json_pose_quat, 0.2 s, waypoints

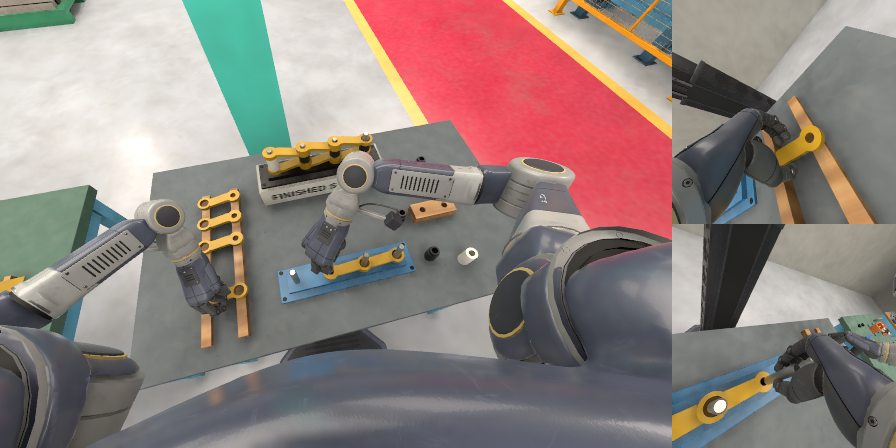R 288 -25 101, -1 -1 -100, -71 71 0, 7, tips 15 34 124, 24 57 125, 6 56 125, -10 43 56, -22 42 51. L 272 257 37, 1 -19 -98, 100 8 0, 37, tips 15 -21 124, 24 -73 125, 6 -73 126, -10 -40 66, -21 -40 59. Base. Head -9 62. Camera 97 -9 660, 46 -7 -88, -16 -99 0
{"right": {"position": [0.288, -0.025, 0.101], "rotation": [0.007, 0.381, -0.924, 0.002], "gripper": 0.007, "thumb": [0.015, 0.034, 0.124], "index": [0.024, 0.057, 0.125], "middle": [0.006, 0.056, 0.125], "ring": [-0.010, 0.043, 0.056], "little": [-0.022, 0.042, 0.051]}, "left": {"position": [0.272, 0.257, 0.037], "rotation": [0.069, 0.675, 0.732, -0.065], "gripper": 0.037, "thumb": [0.015, -0.021, 0.124], "index": [0.024, -0.073, 0.125], "middle": [0.006, -0.073, 0.126], "ring": [-0.010, -0.040, 0.066], "little": [-0.021, -0.040, 0.059]}, "base": [0.000, 0.000, 0.000], "head": [-0.158, 1.083]}

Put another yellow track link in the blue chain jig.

{"right": {"position": [0.287, -0.025, 0.092], "rotation": [0.000, 0.381, -0.925, 0.000], "gripper": 0.000, "thumb": [0.017, 0.045, 0.121], "index": [0.023, 0.051, 0.124], "middle": [0.006, 0.052, 0.123], "ring": [-0.010, 0.042, 0.056], "little": [-0.021, 0.041, 0.051]}, "left": {"position": [0.272, 0.256, 0.030], "rotation": [0.070, 0.675, 0.732, -0.064], "gripper": 0.018, "thumb": [0.015, -0.030, 0.124], "index": [0.024, -0.064, 0.125], "middle": [0.006, -0.063, 0.125], "little": [-0.021, -0.040, 0.058]}, "head": [-0.166, 1.075]}
